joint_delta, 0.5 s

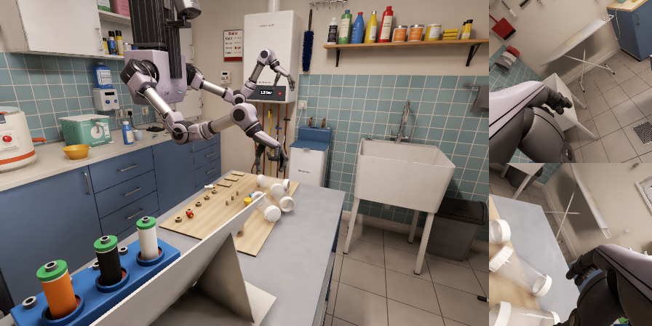R joints 41 6 74 3 -75 -25, 691 -342 176, 9 -28 -96, 96 29 0, 66, tips 15 6 125, 24 87 126, 5 87 125, -11 40 66, -27 37 59. L joints 57 26 95 27 -115 2, 592 425 424, 0 0 -100, -100 0 0, 96, tips 15 12 123, 26 -105 124, 5 -106 125, -16 -106 122, -40 -102 103. Torso joints 795. Base. Camera 864 -1191 496, -29 90 -33, 95 31 1

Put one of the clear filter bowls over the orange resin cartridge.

R549433402488562400501t500501500i500499500m500499500r500500500l500501500 L500500500501500501500t500500500 B500500500
